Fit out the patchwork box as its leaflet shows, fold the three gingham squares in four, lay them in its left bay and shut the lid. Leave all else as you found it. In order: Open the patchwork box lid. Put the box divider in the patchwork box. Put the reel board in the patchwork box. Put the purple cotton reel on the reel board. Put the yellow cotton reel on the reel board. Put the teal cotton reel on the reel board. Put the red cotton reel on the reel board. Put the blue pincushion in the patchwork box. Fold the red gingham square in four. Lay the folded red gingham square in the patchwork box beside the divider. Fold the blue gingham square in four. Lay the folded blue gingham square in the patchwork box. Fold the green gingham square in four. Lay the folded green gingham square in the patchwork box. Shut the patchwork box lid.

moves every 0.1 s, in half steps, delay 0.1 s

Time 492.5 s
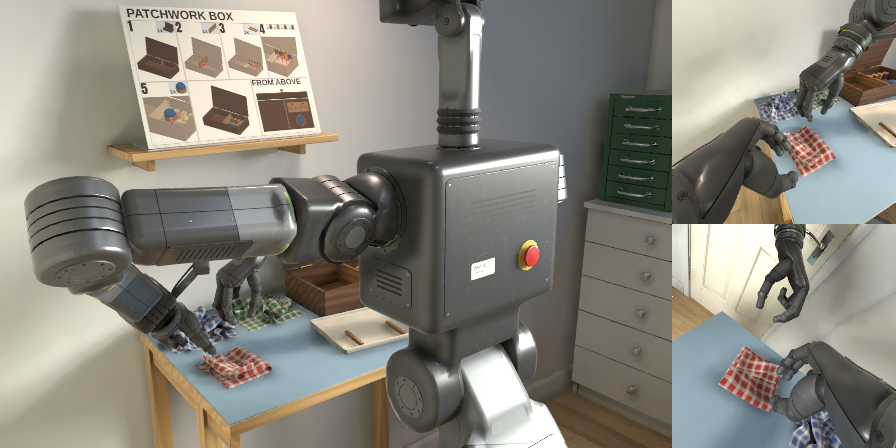C515 R453624537500600500421500439030t515524625i524569625m506569625r490541566l479539559e544566576 L442622500547582534553505415031t515476624i524430625m506430625r490460566l479461560e437540400

hold
hold
L503498503
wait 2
R503500500t500502500i500498500m500498500
R506502500t500504499i499499500
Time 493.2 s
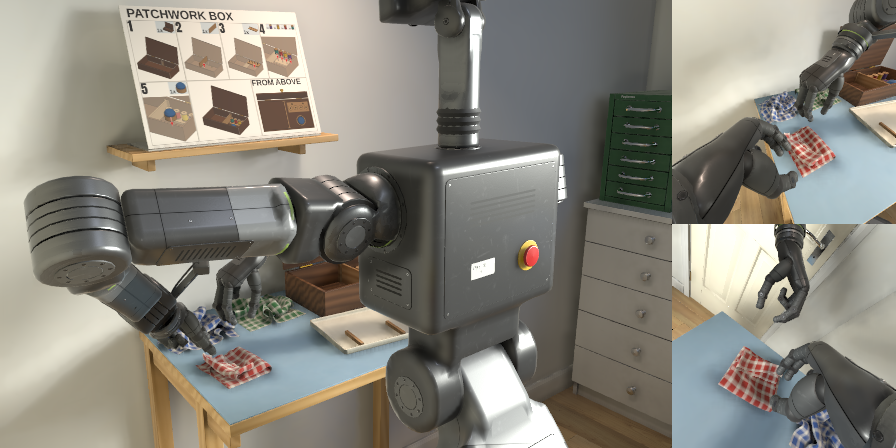C515 R453624537500600500421500439030t515524625i524569625m506569625r490541566l479539559e544566576 L441622500547582534553505415031t515476624i524430625m506430625r490460566l479461560e437540400

R508506500t501510498i499496499m500496499r500500498l500500499
R511512500500498503500t500502500i500499500m500499500r500499500l500500501 L504496504
R514516500t500505499i500497500m500497499r500500499l500500499
R516520498499500501500t499496501i500500501m500501501r500500501l500500501 L503498503
